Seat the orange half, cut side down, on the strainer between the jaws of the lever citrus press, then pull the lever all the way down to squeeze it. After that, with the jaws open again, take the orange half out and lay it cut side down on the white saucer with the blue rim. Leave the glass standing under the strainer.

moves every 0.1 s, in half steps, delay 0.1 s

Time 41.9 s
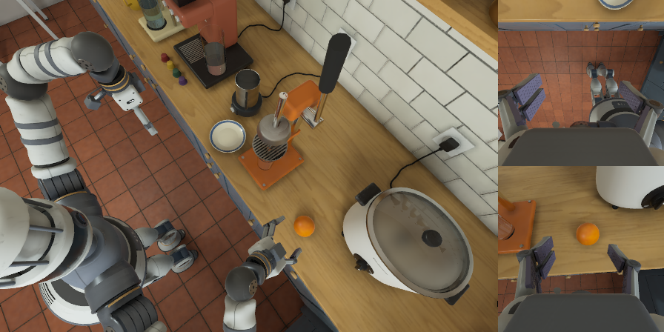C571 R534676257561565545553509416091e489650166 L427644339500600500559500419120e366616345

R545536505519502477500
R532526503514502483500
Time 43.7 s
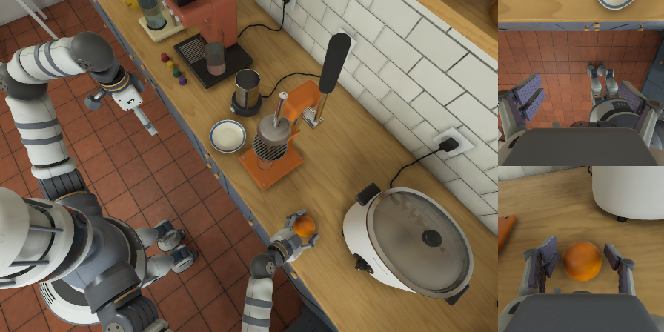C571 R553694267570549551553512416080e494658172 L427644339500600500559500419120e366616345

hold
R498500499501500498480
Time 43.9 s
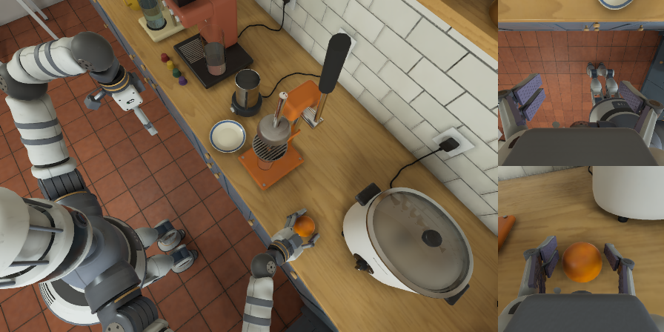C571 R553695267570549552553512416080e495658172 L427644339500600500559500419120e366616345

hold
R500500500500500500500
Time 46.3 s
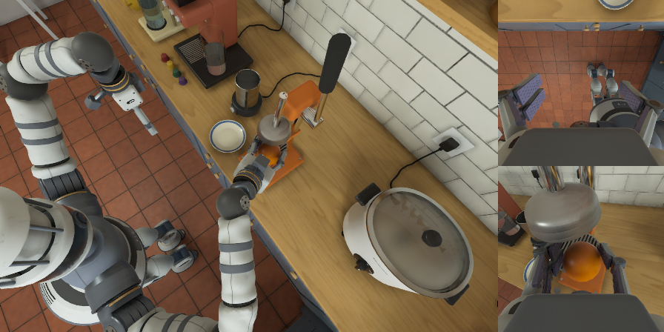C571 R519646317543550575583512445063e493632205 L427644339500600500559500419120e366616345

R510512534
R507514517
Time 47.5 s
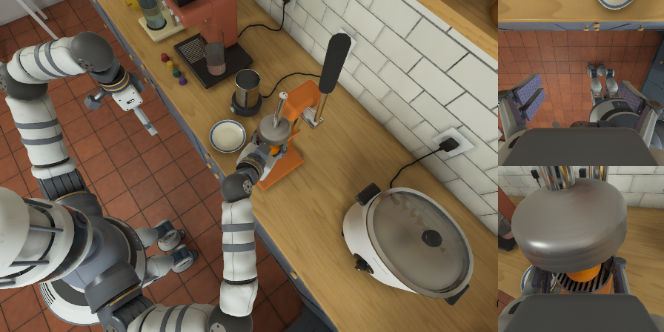C571 R520650324543549576583512445071e493632213 L427644339500600500559500419120e366616345

hold
R495498489
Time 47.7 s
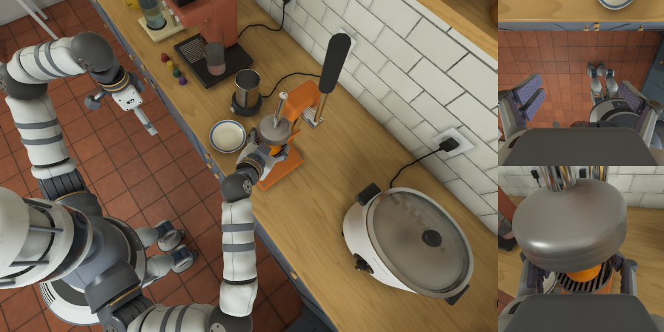C571 R520649324543549576583512445086e493632213 L427644339500600500559500419120e366616345

R485494472
R472490450
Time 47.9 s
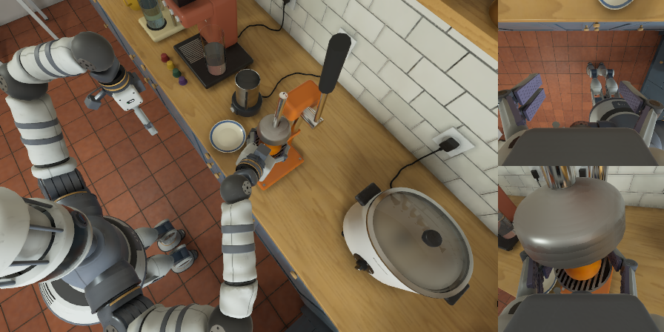C571 R520649322544549576583512445086e493632213 L427645339500600500559500419120e366616345

R460486432e501498434
R464468430506496495497
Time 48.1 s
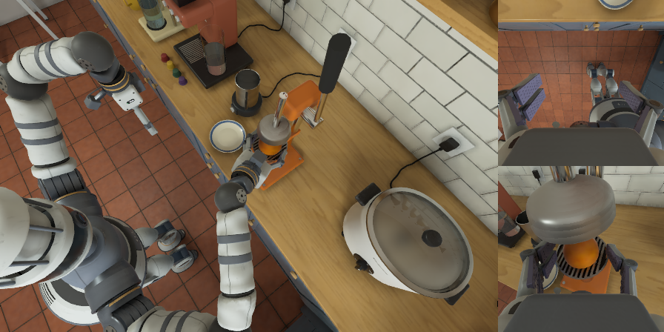C571 R516648317544548576583511445086e493631208 L427644339500600500559500419120e366616345

R482442443515494489500
R502418462523490482496
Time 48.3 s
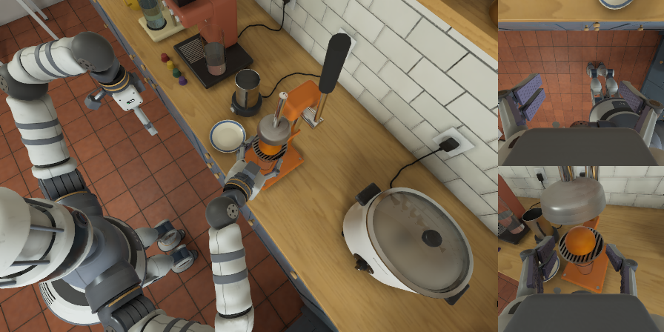C571 R513644310544545578584511447086e493632200 L427645339500600500559500419120e367616345

R512410479527490480500
R519410487529490477497
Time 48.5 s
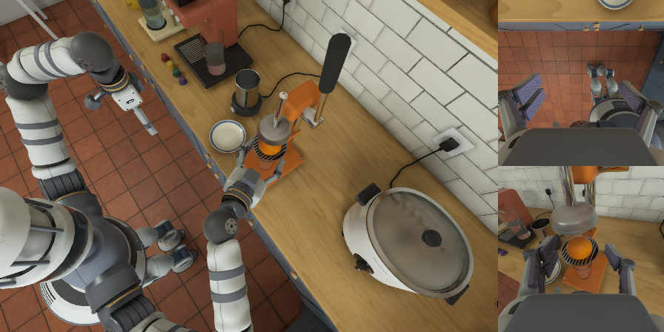C571 R514635306543535583586510451082e492632194 L427644339500600500559500419120e366616345

R521408488531490478500
R523406489531488478500
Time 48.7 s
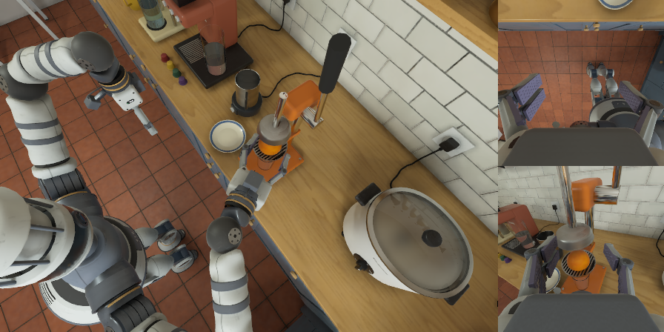C571 R516626305543522588589508455079e492633191 L427644339500600500559500419120e366616345

R521408488531488478500e507518487
R521408488530490475495
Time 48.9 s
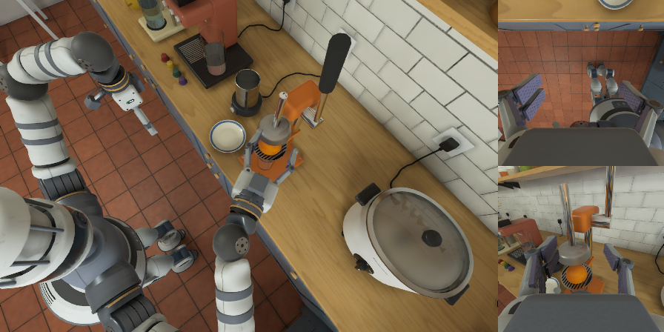C571 R518616304540510591591506459079e492634188 L427644339500600500559500419120e366616345

R521408488532490476500
R521406488532490476500
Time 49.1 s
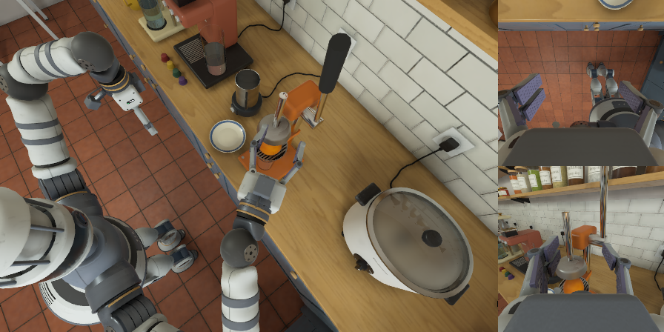C571 R520607303537497593593502463074e493635188 L427644339500600500559500419120e366616345

R522408486531488478500
R519414487528490478495
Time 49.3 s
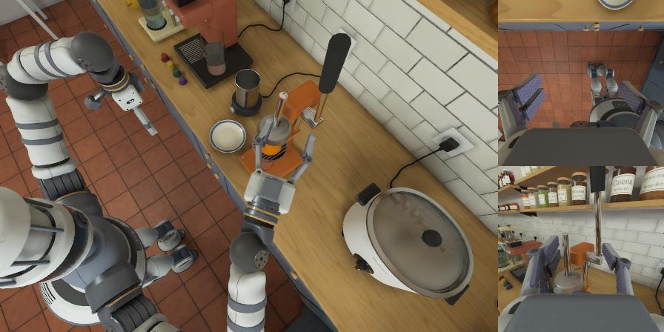C571 R522597302533484593594498467074e493636188 L427644339500600500559500419120e366616345

R517428490524492483500
R514440495521494485500
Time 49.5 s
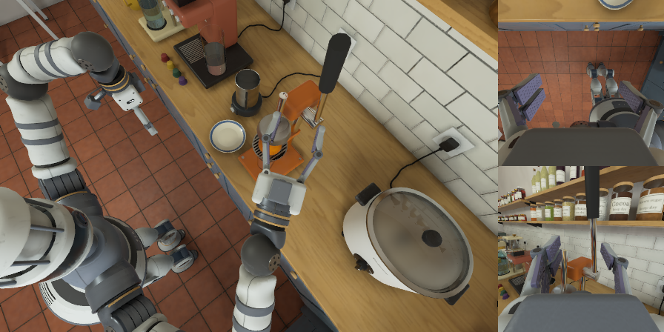C571 R523589300528473592595494470069e493635188 L427644339500600500559500419120e366616345

R516438494521494485497e470446511
R519426491524492483500e463434520
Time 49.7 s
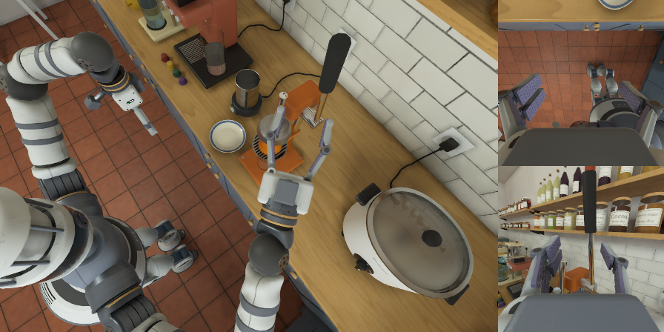C571 R525583300524466591596492472066e492633189 L427644339500600500559500419120e366616345

R517416493524492480492
R518430513518494486500
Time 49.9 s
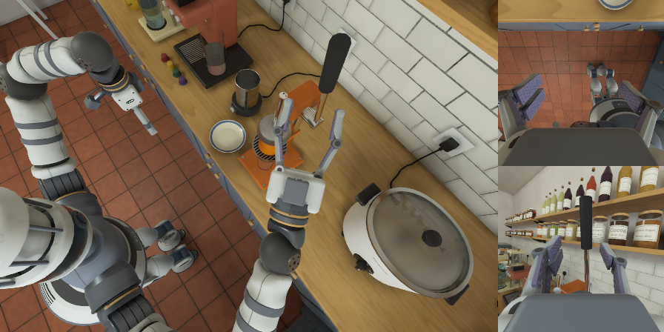C571 R526575299518457588596488474063e488626191 L427644339500600500559500419120e366616345

R517444532511496491490
R513454544
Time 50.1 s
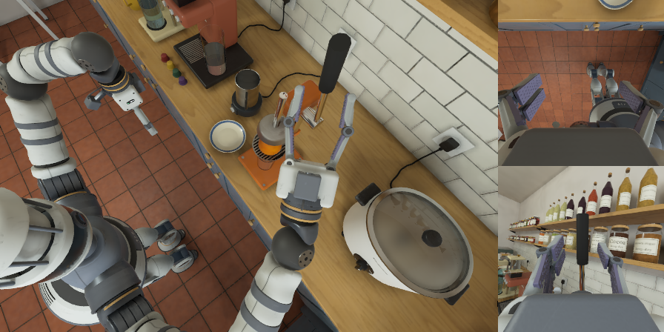C571 R528568301514451586596484476054e486622197 L427645339500600500559500419120e366616345

R509464549504500501493
R509472546
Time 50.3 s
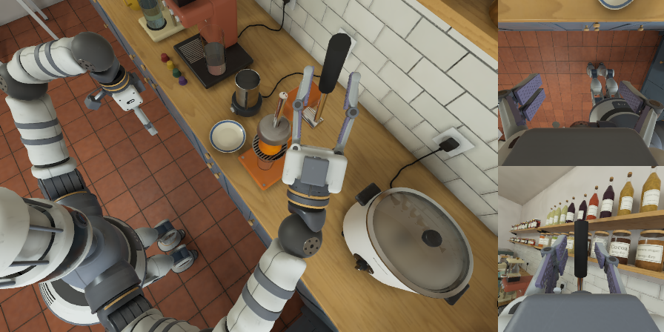C571 R529564305512450586596483476045e484620204 L427644339500600500559500419120e366616345

R509482536502502501500
R506490519
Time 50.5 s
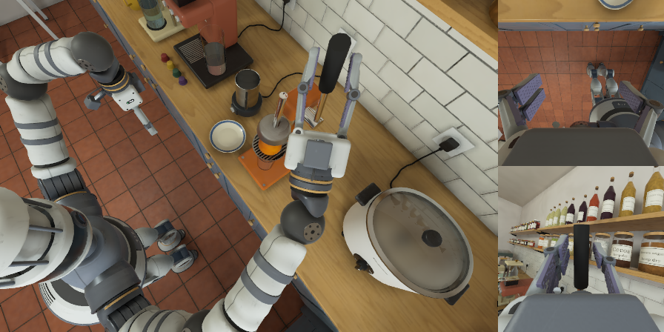C571 R529562309512449585596484476042e483618212 L427644339500600500559500419120e366616345

hold
R502500501
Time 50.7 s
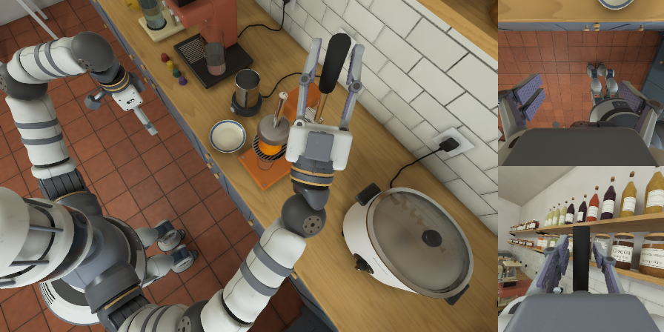C571 R530560311513449585596484476042e482618216 L427644339500600500559500419120e366616345

R502500501500500500480
hold
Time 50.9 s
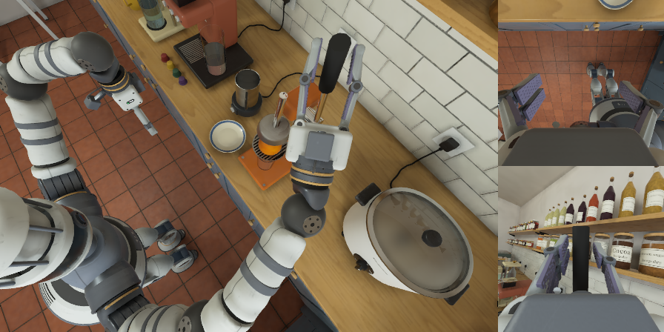C571 R530560311513449585596484475042e482618216 L427644339500600500559500419120e366616345

hold
hold
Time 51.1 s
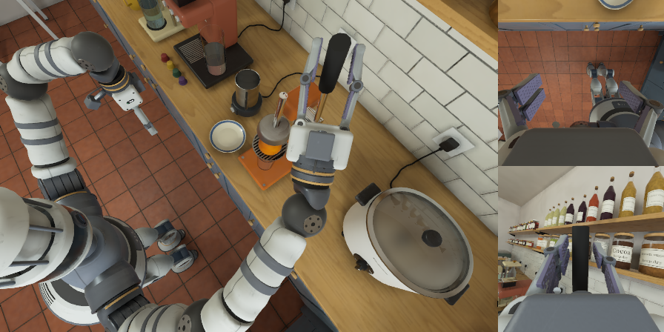C571 R530560311513449585596484476038e482618217 L427644339500600500559500419120e366616345

hold
hold
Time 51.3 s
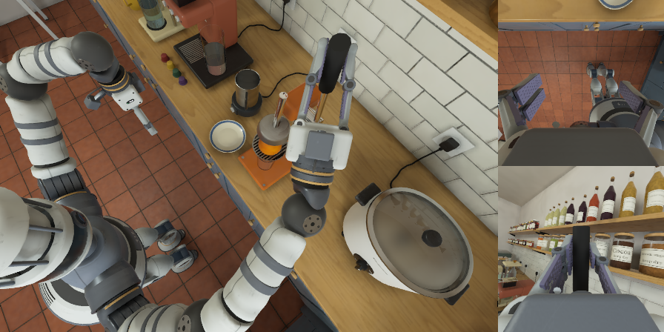C571 R530560311513449585596483476025e482618217 L427644339500600500559500419120e366616345

hold
R500500500502502501496
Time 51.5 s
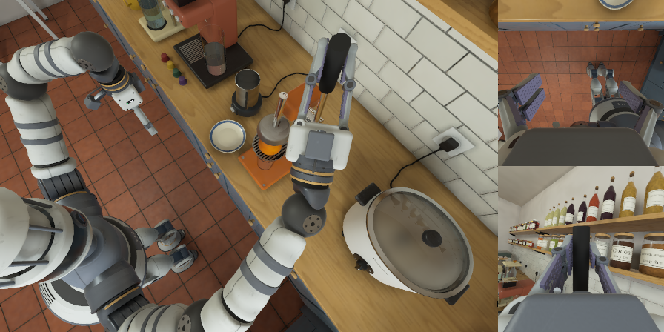C571 R530560311513449585596483476025e482618217 L427644339500600500559500419120e366616345

hold
R500500500499500502500
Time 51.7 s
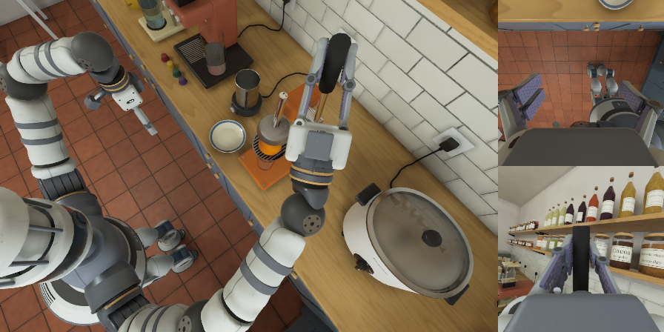C571 R530560311514449585595484475025e482618216 L427644339500600500559500419120e366616345

hold
hold
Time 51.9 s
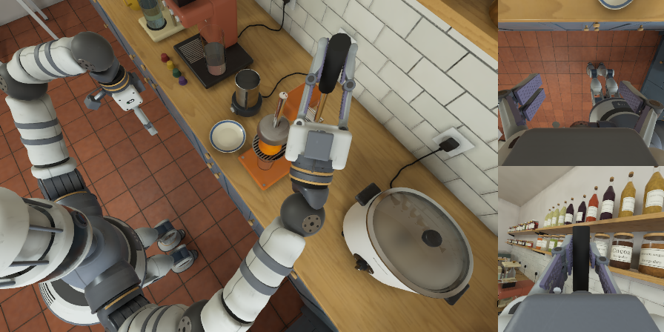C571 R530560311514449585596484475025e482618216 L427644339500600500559500419120e366616345

R488506489503498492500
R472512477506496485500
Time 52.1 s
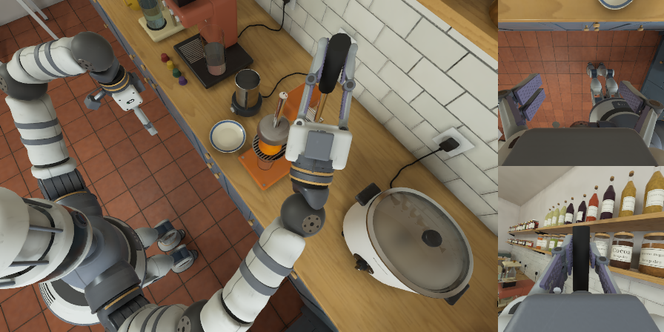C571 R530560311513449585595484475025e482618216 L427644339500600500559500419120e366616345

R454524465508494476500
R442534458509492467500e533536430
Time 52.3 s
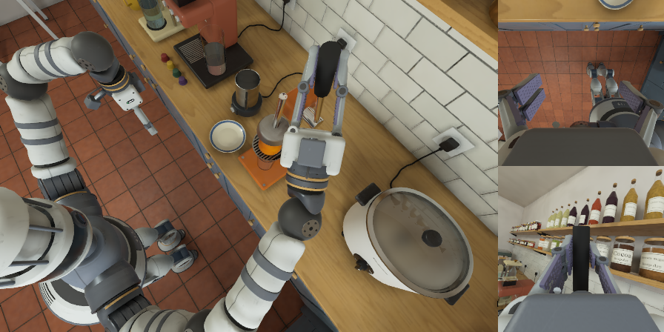C571 R526562309509446584594478476025e484619212 L427644339500600500559500419120e366616345

R437544454510490463500e533544433
R438550456509490460500
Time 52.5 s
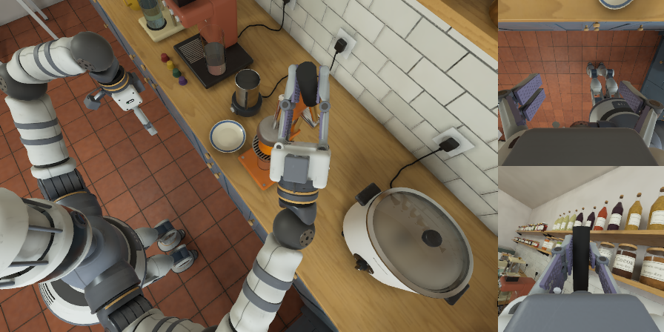C571 R520565304500442582592467477025e487623205 L427645339500600500559500419120e366616345

R442556458509494460500
R445562460509496460500
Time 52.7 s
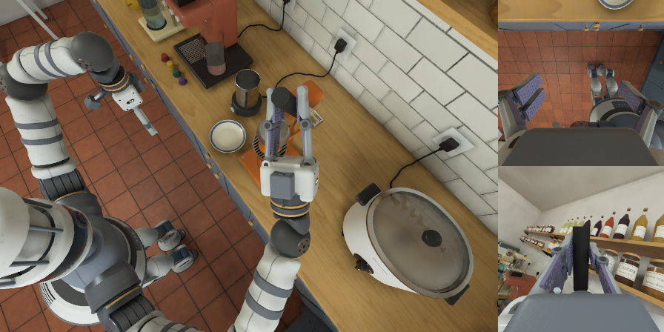C571 R514570299490440579587456478025e490627198 L427644339500600500559500419120e366616345

R450568464508498459500
R453572469506498457500
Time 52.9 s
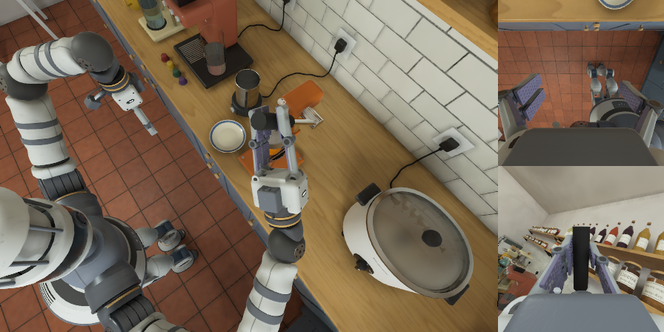C571 R508576295481439577581446476025e492631193 L427644339500600500559500419120e366616345

R458576472506500457500
R463580476506502457490
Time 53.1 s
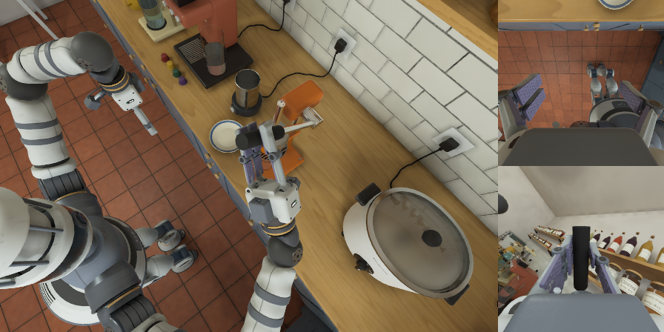C571 R503583292472440575572435475025e493634190 L427644339500600500559500419120e366616345

R470582481508504459500e509534477
R474584484508506459500e511532485
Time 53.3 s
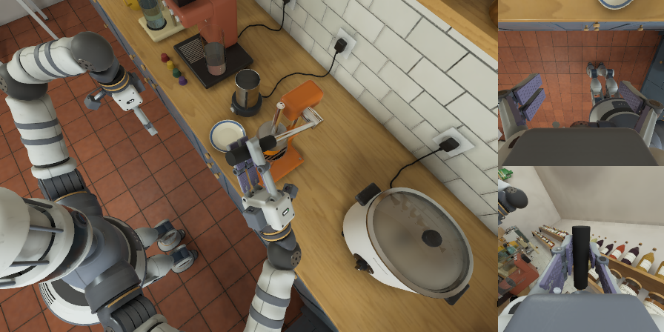C571 R500591289464442573562427472025e494637187 L427644339500600500559500419120e366616345

R481584489508508459500e510530490
R487580493508508461500
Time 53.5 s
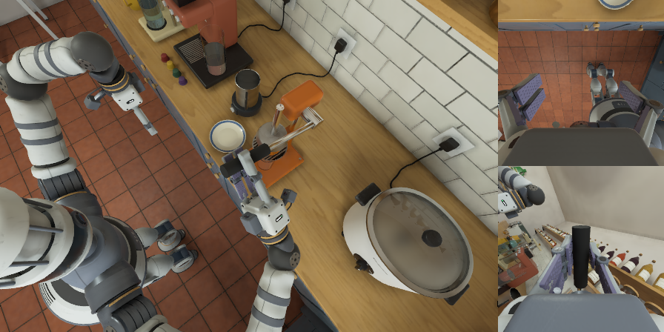C571 R497599287458445572551420468025e495641185 L427644339500600500559500419120e366616345

R492566497506508467500
R498548499504506478500
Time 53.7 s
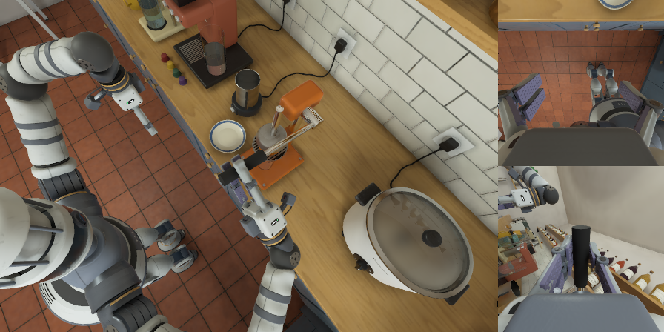C571 R496607286453447571541416464025e496644184 L427644339500600500559500419120e366616345

R500528500502504487500
R502516501501504491500
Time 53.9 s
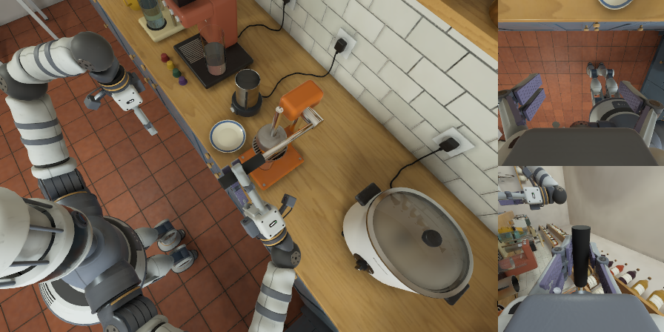C571 R495611286451449570535414462025e496646184 L427644339500600500559500419120e366616345

R502510501
R503508502
